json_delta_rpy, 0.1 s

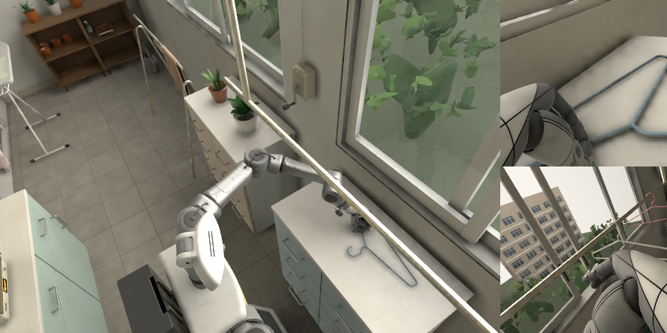R 227 -501 1498, 81 36 -47, 43 -90 6, 104, tips 9 -10 133, 25 112 135, 7 113 135, -11 113 131. L 688 -12 824, -16 -32 -93, -89 46 0, 0, tips 19 -43 121, 20 -59 121, 7 -47 72, -11 -44 64. Camera 83 -463 2082, 25 62 -74, 85 -50 -14

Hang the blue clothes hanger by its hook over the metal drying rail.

{"left": {"position": {"x": -0.3, "y": 0.0, "z": 6.8}, "thumb": {"thumb_x": -0.6, "thumb_y": 2.3, "thumb_z": 1.6}, "index": {"index_x": -0.3, "index_y": -1.4, "index_z": 1.2}, "middle": {"middle_x": 0.0, "middle_y": 0.0, "middle_z": -1.0}, "ring": {"ring_x": 0.0, "ring_y": -0.5, "ring_z": -1.9}}}
